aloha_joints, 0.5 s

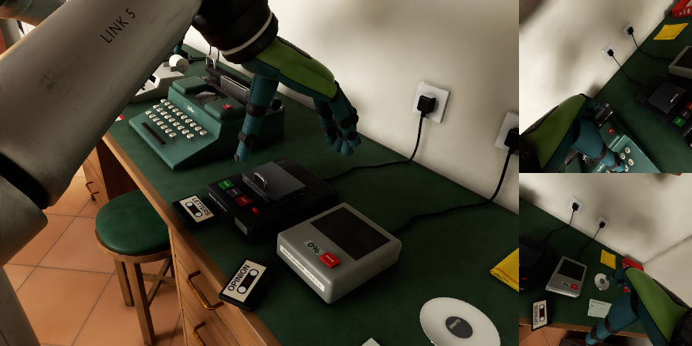R joints 75 23 -64 101 53 -85 43, 570 0 326, 0 0 -100, 90 43 0, 96, tips 15 -12 123, 21 106 124, 4 106 125, -13 107 122, -28 104 102. L joints -21 61 44 137 55 -98 44, 360 448 311, 0 0 -100, -90 -43 0, 72, tips 15 12 123, 15 -106 124, 6 -43 74, -10 -40 66, -22 -39 60. Camera 574 -406 548, -8 83 -54, 99 11 2
[-0.364, 1.067, 0.766, 2.396, 0.957, -1.714, 0.770, 0.75, 0.015, 0.012, 0.123, 0.015, -0.106, 0.124, 0.006, -0.043, 0.074, -0.010, -0.040, 0.066, -0.022, -0.039, 0.060, 1.307, 0.404, -1.118, 1.759, 0.925, -1.484, 0.751, 1.00, 0.015, -0.012, 0.123, 0.021, 0.106, 0.124, 0.004, 0.106, 0.125, -0.013, 0.107, 0.122, -0.028, 0.104, 0.102]

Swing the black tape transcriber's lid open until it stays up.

[-0.251, 1.071, 0.504, 2.445, 0.768, -1.700, 0.918, 0.50, 0.015, -0.004, 0.124, 0.015, -0.090, 0.125, 0.006, -0.043, 0.074, -0.010, -0.040, 0.066, -0.021, -0.039, 0.060, 1.276, 0.505, -1.092, 1.907, 0.946, -1.516, 0.784, 1.00, 0.015, -0.012, 0.123, 0.021, 0.106, 0.124, 0.004, 0.106, 0.125, -0.013, 0.107, 0.122, -0.028, 0.104, 0.102]
